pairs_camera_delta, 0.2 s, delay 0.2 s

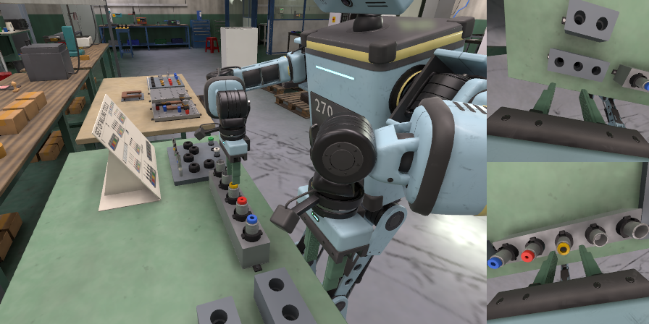R -29 38 808, 0 88 48, -32 -46 83, 43. L 120 164 442, 0 88 48, -31 -46 83, 46. Base. Camera 1413, 1 -88 -48

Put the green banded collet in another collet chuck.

R: position x=-21 y=-45 z=+74 rotation rx=+0.0 ry=+0.0 rz=+0.0 | L: position x=+0 y=+0 z=+1 rotation rx=-0.1 ry=+0.0 rz=+0.0 | base forward=+0 left=+0 turn_left=+0.0
